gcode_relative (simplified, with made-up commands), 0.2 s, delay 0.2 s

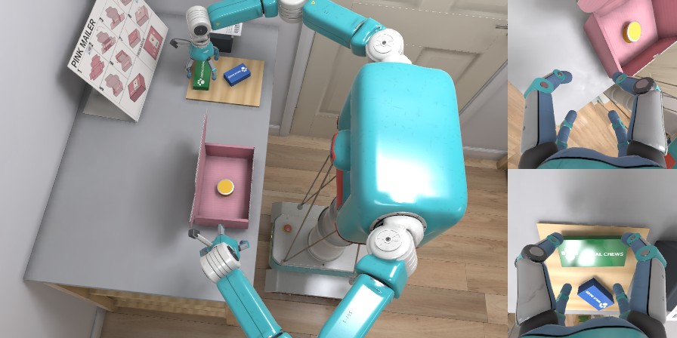R 577 -387 917, 0 0 -100, -67 -74 0, 105, tips 0 -60 123, 60 0 124, 0 59 124, -59 0 123. L 415 252 989, 1 -40 -92, 29 -88 39, 77, tips 0 45 124, 46 0 124, 0 -45 123, -46 0 123. Base. Camera 365 531 2115, 0 -42 -91, -99 -10 5

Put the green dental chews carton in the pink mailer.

T1 G91 G1 X-0.2 Y0.2 Z-16.5 A0.0 B0.1 C0.4 S105.4
T2 G91 G1 X0.0 Y0.0 Z0.0 A0.0 B0.0 C0.0 S77.8
